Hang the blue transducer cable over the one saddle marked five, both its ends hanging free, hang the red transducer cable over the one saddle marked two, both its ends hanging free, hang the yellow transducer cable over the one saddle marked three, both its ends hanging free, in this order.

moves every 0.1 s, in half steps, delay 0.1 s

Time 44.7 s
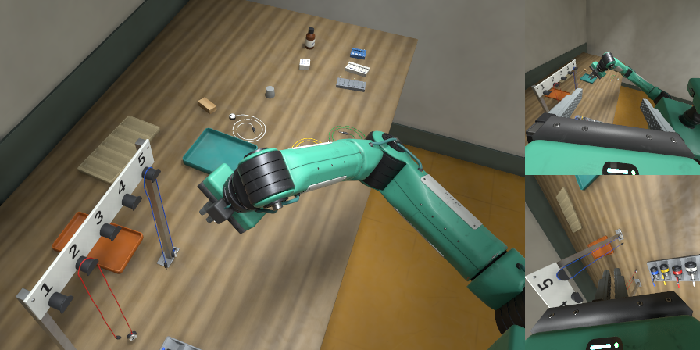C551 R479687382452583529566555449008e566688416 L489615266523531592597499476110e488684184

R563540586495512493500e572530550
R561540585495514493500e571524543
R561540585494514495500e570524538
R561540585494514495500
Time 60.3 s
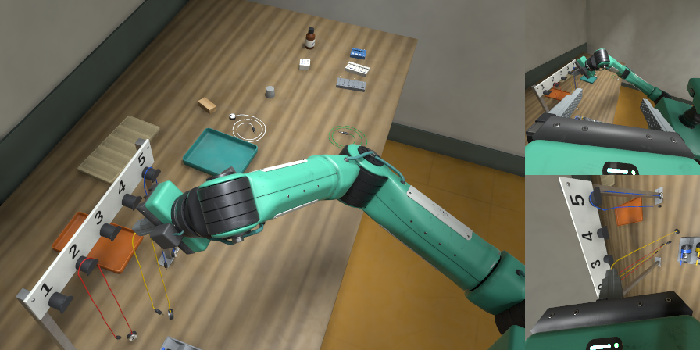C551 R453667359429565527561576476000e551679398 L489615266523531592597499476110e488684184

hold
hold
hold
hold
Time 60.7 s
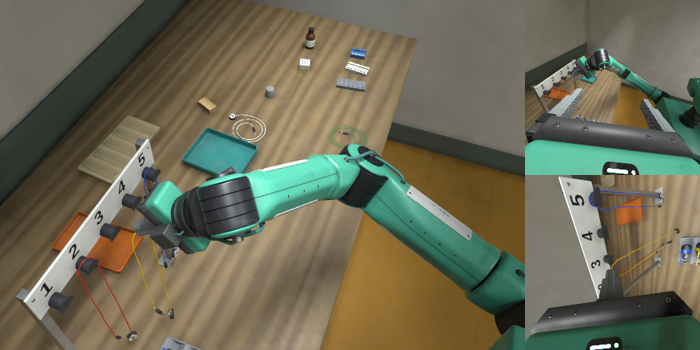C551 R453667359429565527561576476000e551679398 L489615266523531592597499476110e488684184

hold
hold
hold
hold
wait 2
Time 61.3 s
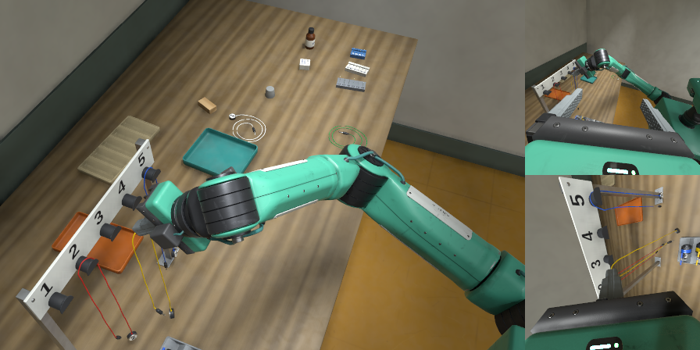C551 R453667359429565527561576476000e551679398 L489615266523531592597499476110e488684184

hold
hold
hold
R502498501
R494500508
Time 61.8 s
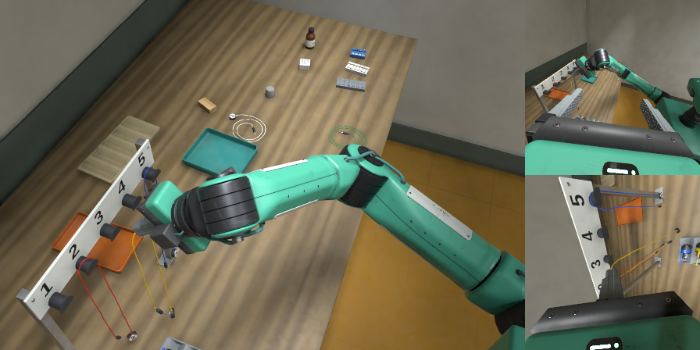C551 R453667359429565527561576476000e551679398 L489615266523531592597499476110e488684184

R485500513502500501500
R479502516
R480502515
R477504511
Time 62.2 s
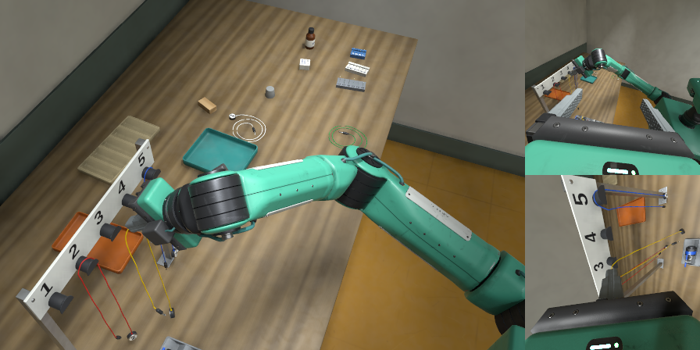C551 R449667361429565528561576477000e550679397 L489615266523531592597499476110e488684184

R477502507
R473502505
R474504508
R473504509
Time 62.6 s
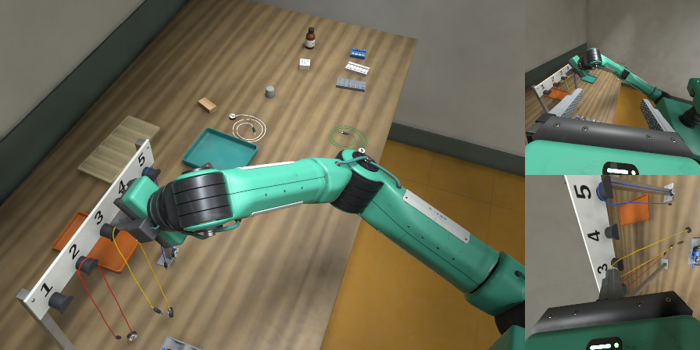C551 R444668362429565528561576477000e548679395 L489615266523531592597499476110e488684184

R474504508
R476504495
R481504484
R489504481499500497500
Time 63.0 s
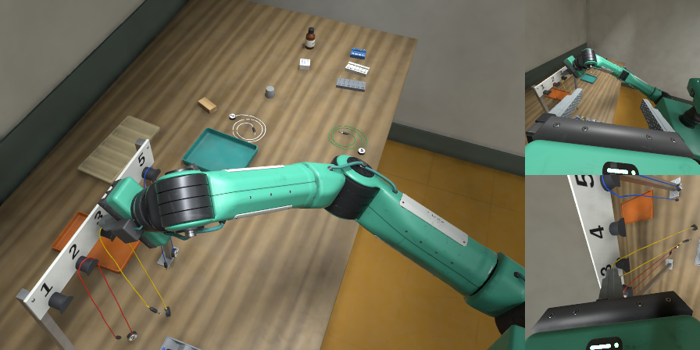C551 R437670362429565528561576477000e546679391 L489615266523531592597499476110e488684184

R496504485496500494500
R497506488496500494500
R496510485497500492500
R497516488497500492500
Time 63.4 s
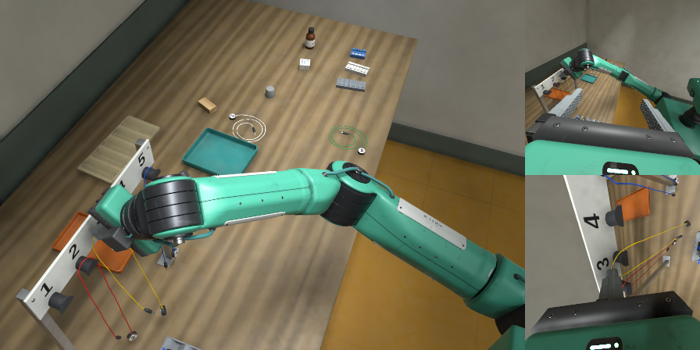C551 R435671359432568527564573476000e543678387 L490615266523531592597499476110e488684184

R499520493497500492500
R502518496497500492500
R504510497496500494500
R504502500497500496500
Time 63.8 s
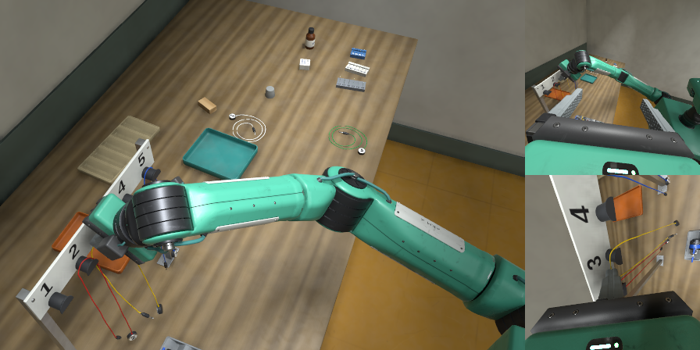C551 R434675357437573525568568474000e542679384 L489615266523531592597499476110e488684184

hold
hold
hold
hold
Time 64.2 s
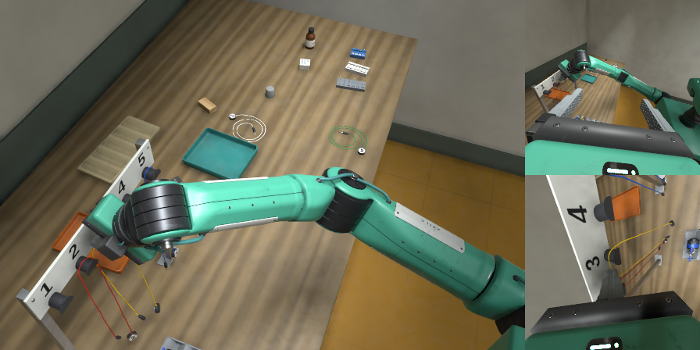C551 R434676357437574525569567473000e541679384 L489615266523531592597499476110e488684184

hold
hold
hold
R504498502500500500510
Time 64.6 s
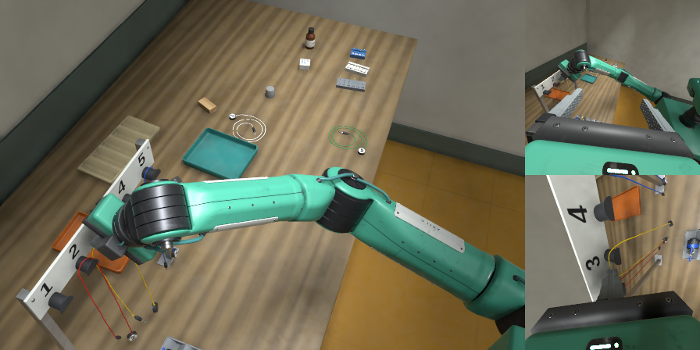C551 R434676357437574525569567474000e541679384 L489615266523531592597499476110e488684184

R504498502500500500509
R502498501
hold
hold
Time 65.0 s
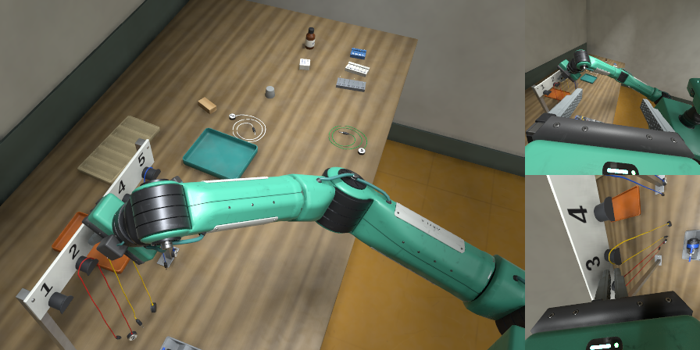C551 R434676357438574525569567473008e541679384 L490615266523531592597499476110e488684184

hold
hold
hold
hold
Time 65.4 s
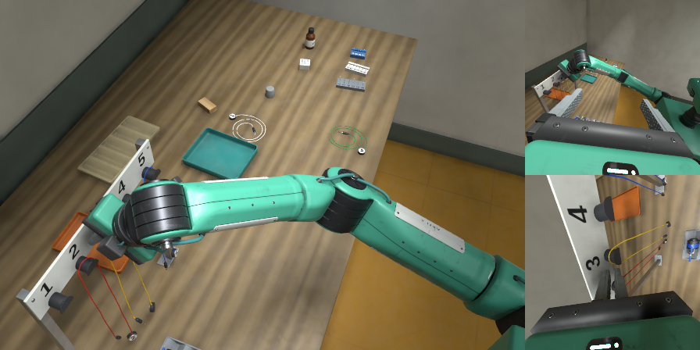C551 R434676357438574525569567473008e541679384 L490615266523531592597499476110e488684184

hold
hold
hold
hold
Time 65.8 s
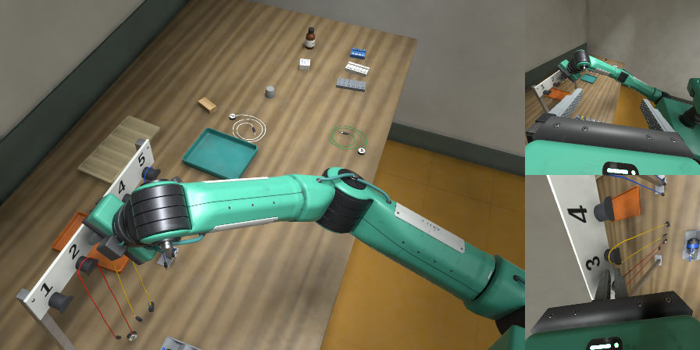C551 R434676357438574525569567473008e541679384 L489615266523531592597499476110e488684184

hold
hold
hold
hold
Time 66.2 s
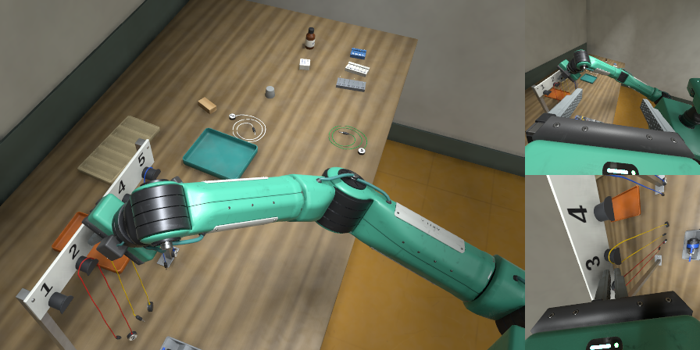C551 R434676357438574525569567473008e541679384 L489615266523531592597499476110e488684184

hold
hold
hold
hold
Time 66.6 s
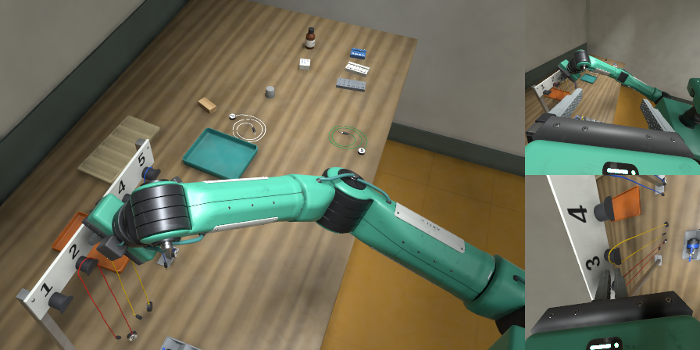C551 R434676357438574525569567473008e541679384 L489615266523531592597499476110e488684184

hold
hold
hold
R515490496
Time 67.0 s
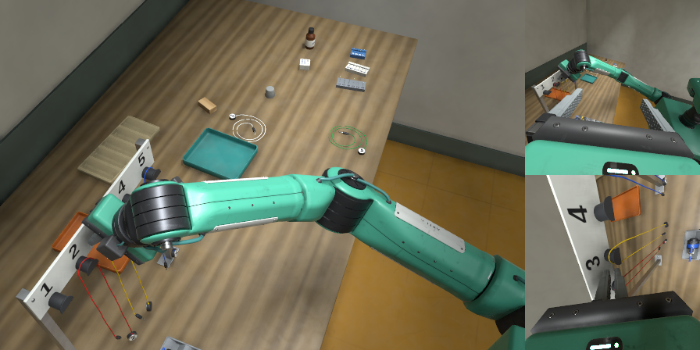C551 R434676357437574525569567473008e541679384 L489615266523531592597499476110e488684184

R528480491
R546470487
R560468482500500500506
R577470477
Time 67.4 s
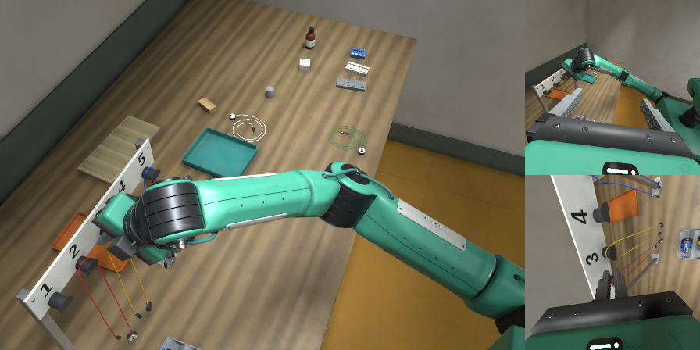C551 R441671354437574525569567474008e543678386 L489615266523531592597499476110e488684184

R591478477498500499528
R600490481
R600502490501500498534
R596508495
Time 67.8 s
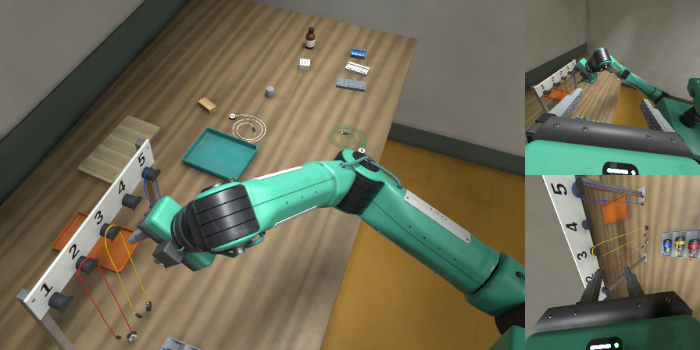C551 R459668350437574524569568473052e548677393 L490615266523531592597499476110e488684184

R586510497501500498517e533500542
R567510499e537482538
R547506500e535474530
R524502500e518484513
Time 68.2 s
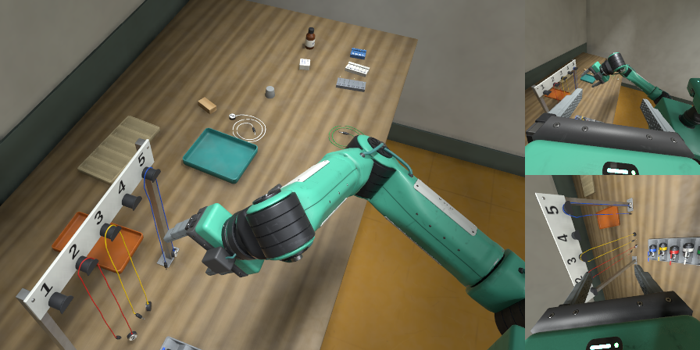C551 R475670349437574525569568474080e555676402 L490615266523531592597499476110e488684184

R509500500498500499500
hold
hold
hold
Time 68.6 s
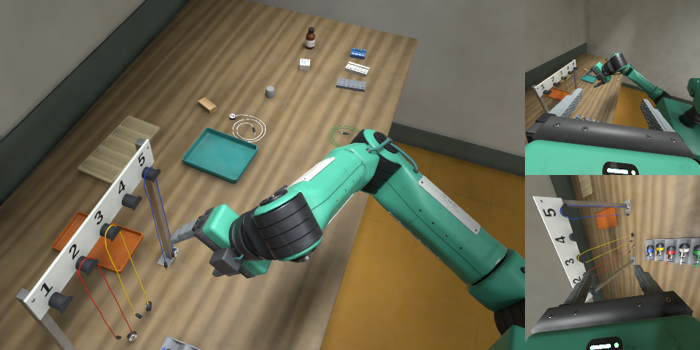C551 R477671349437574524569567474080e557674404 L489615266523531592597499476110e488684184

hold
hold
hold
hold
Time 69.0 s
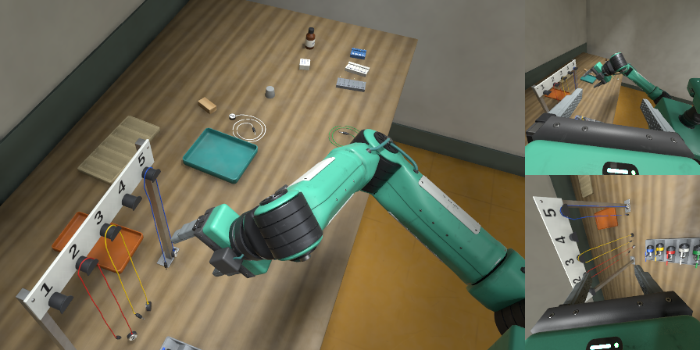C551 R477671349438574524569567474080e557674404 L489615266523531592597499476110e488684184

hold
hold
hold
hold
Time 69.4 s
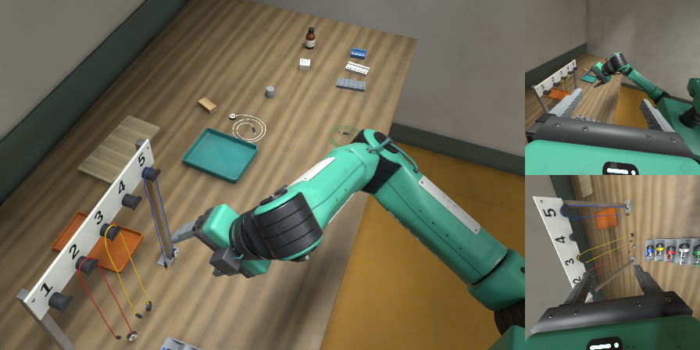C551 R477671349438574524569567474080e557674404 L489615266523531592597499476110e488684184

done
